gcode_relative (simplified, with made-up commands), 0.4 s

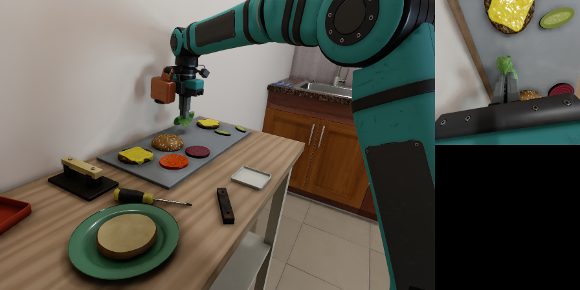R 727 -507 72, 0 0 -100, -99 16 0, 3. Camera 361 264 331, 27 -88 -39, -94 -33 9

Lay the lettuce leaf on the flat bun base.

G91 G1 X-3.3 Y12.7 Z16.3 A0.0 B0.0 C0.0 S2.6
